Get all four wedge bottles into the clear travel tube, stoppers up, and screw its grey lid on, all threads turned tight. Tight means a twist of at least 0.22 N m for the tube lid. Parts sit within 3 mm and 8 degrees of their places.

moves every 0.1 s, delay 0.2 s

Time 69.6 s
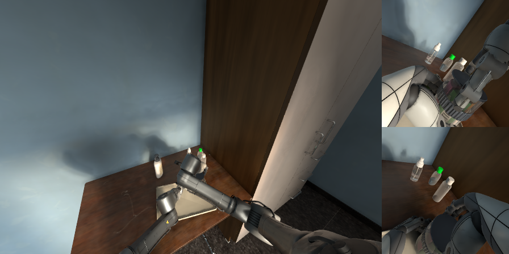C529 R511662384497600500551501586083t511502634i526601636m507602635r488597631e567637310 L511677384591534522523500403061t512488634i525412635m507411635r489412631e440638270

R501499498500462500500 Lt500461491
R500499498500454500500 Lt500461491
R500498497500451500500t500501500 Lt500461491
R500498497500451501500e547468508 Lt500460491
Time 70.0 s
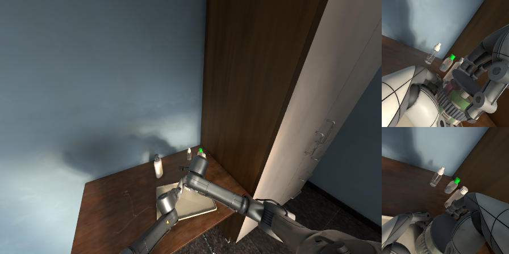C529 R511662384498600499502501600082t511502634i525600635m506600635r488600631e583632311 L511677384591534522523500403061t512488634i525412635m507410635r489412631e440638271

R501498498500451501500 Lt500460491
R502498498500450501500 Lt500461491
R501497499499451501500 Lt500461491
R501498500499451501500 Lt500461491
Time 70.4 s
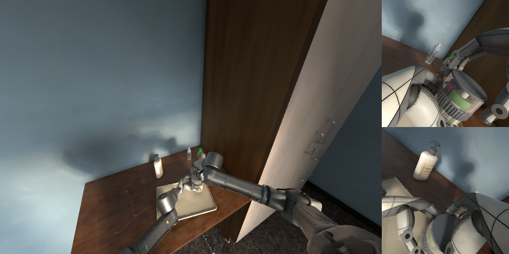C529 R511663383501600498435502576082t511502634i525600635m506600635r488600631e600617315 L511677384591534522523500403061t512488634i525412635m507410635r489412631e440638271

R502497500499451502500e499461527 Lt500460491
R502497500499452502500 Lt500460491
R500497500499451501500 Lt500461491
R499497500500451500500 Lt500461491
